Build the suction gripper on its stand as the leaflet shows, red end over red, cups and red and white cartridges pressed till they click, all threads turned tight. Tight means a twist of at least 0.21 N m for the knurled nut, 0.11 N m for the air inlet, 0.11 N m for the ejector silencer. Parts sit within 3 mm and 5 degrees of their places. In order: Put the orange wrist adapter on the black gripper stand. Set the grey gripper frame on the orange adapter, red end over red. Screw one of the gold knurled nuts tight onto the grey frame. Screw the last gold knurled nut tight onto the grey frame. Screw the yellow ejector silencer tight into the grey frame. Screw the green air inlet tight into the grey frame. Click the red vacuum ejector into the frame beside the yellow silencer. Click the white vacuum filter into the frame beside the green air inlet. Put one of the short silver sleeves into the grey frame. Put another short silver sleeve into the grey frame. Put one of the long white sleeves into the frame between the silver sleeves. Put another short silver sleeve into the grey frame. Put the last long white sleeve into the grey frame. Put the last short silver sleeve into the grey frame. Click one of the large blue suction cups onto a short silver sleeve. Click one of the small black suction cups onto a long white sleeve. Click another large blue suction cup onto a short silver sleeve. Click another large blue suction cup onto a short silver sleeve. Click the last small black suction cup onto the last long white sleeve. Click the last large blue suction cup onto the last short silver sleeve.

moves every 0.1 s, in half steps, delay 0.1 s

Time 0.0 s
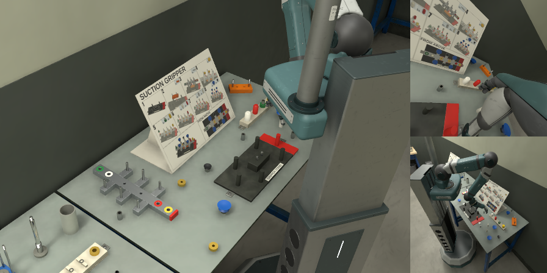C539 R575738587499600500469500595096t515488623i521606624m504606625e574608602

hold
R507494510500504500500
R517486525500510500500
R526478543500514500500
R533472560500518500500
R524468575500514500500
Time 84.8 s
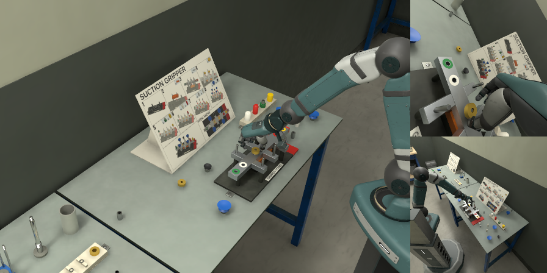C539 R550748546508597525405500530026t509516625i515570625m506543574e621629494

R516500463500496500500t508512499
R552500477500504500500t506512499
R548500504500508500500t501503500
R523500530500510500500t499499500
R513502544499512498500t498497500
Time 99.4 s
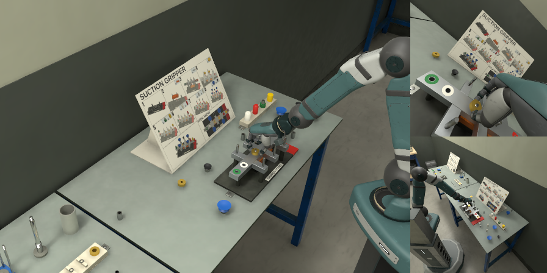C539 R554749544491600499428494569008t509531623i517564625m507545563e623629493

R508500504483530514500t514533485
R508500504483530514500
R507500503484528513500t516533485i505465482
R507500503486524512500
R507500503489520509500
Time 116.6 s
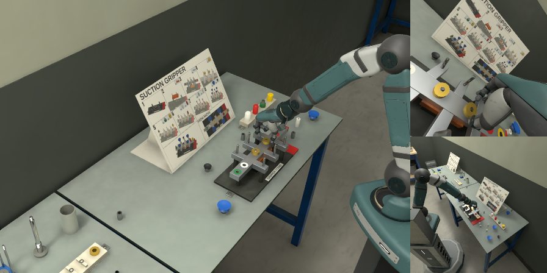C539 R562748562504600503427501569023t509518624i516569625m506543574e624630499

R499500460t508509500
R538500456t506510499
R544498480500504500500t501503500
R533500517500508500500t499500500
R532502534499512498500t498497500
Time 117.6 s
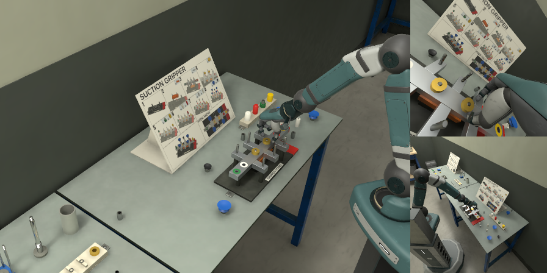C539 R565748565504600503430501571019t514522624i515569625m506543574e625630499

R468498466501490502500
R468500466501490502500t507505500
R501500461500494500500t508509500
R538500456t505510499
R544498480500504500500t501503500
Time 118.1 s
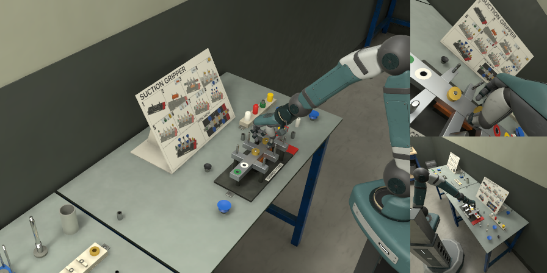C539 R562748556504600504425500566018t516523624i515570625m506543574e624629497

R533500517500510500500t499499500
R532502534500512500500
R536502536500512500500i499494500
R506502542t499499500i499491499
R466500547499500498500i500491499
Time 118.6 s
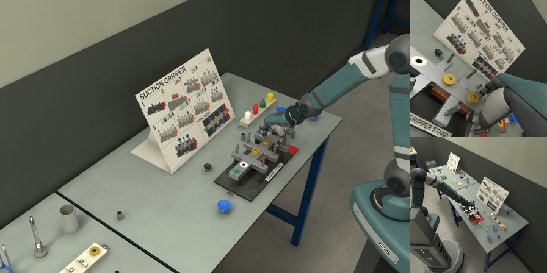C539 R570748560503600504430500572019t516524624i515573626m506543574e627628496

R457502522499496498500i500498500
R468500485500492500500i500501500
R469498465501490502500
R468500471501490502500t507505500
R498500487501498502500t508509500
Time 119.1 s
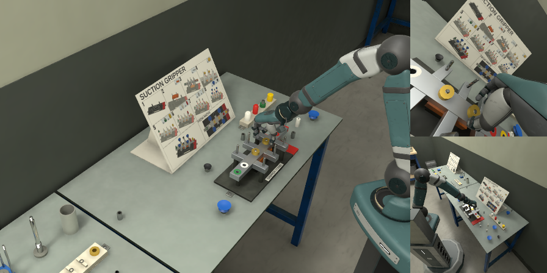C539 R560748560504600504426500567025t511516625i515570625m506543574e623630499

R535498498500506500500t505510499
R533498499500506500500t503508499
R512500499t500502499
Rt498498500
R501500502
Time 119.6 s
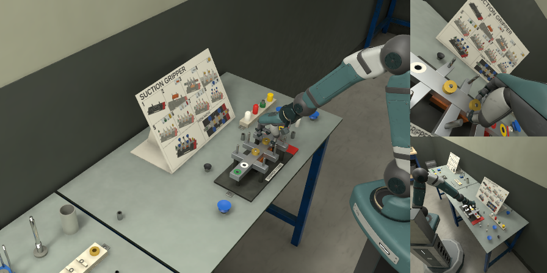C539 R564748559504600504427500569015t518526624i515570625m506543574e625629497

hold
hold
R499500474500496500500
R502500453500492500500
R512500478500498500500
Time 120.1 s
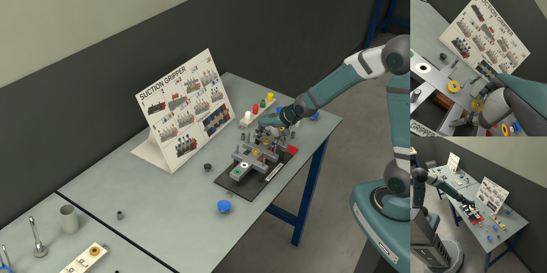C539 R564748556504600504426500567019t516524624i515573625m506543574e626629496

R523500516500508500500i501495500
R531500532498512501500
R535502534499512498500i499491499
R504502543i499488498
R466500547500500500500i500489498
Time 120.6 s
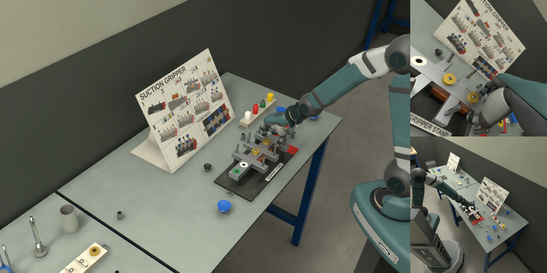C539 R570748560504600503430500572019t516524624i515572626m506543574e627628496

R458502521500496500500i500498500
R469500482500492500500i500502500
R469498468501490502500i500504501
R469500468501490502500t507504500
R499500460t508509500
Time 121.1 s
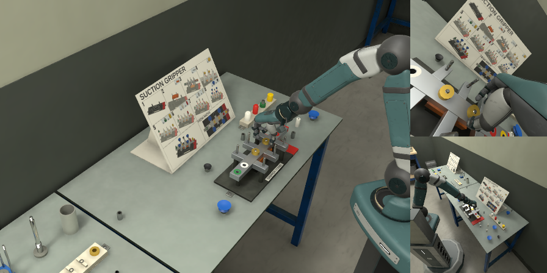C539 R561748560504600504426500567025t511516625i515569625m506543574e623630499

R537500454t506510500
R544498480500504500500t501503500
R533500517500510500500t499499500
R532502534499512498500t498497500
R537502538499512498500i498494499
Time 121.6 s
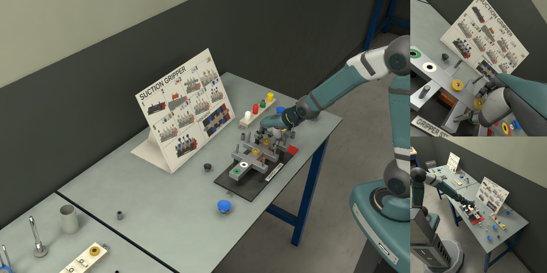C539 R566748556503600504428499569020t517525624i516577626m506543574e627628495

R506502544i499490499
R466502547i500491499
R457502519500496500500i500498500
R467500483500490500500i500501500
R469496468501488502500
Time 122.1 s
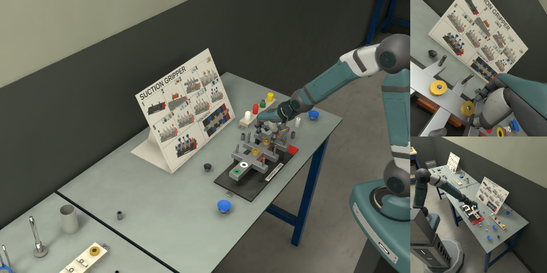C539 R563749564504600503429501570020t510520624i515569625m506543574e624630500

R469498468501490502500t507505500
R499500460t508509500
R537500454t505510499
R544500480500504500500t501503500
R534500518500510500500t499499500
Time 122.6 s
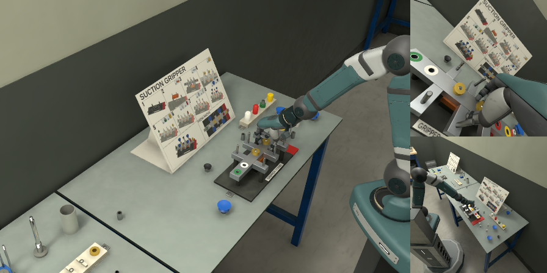C539 R564748554503600505425499566015t517527624i515570625m506543574e626628495

R532502534499512498500t498497500
R536502536499512498500i499494499
R506502542i499490499
R466502547i500491499
R457502522500496500500i500498500
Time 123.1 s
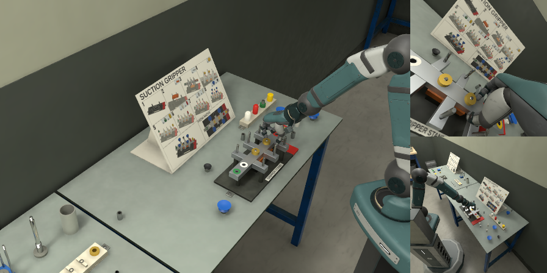C539 R568748562504600504430500572018t515524624i515570625m506543574e626629497

R468500485500492500500i500501500
R469496468500488500500t504503500
R468498466500490500500t508505500
R498500458501494502500t510508500
R537500454t508510499
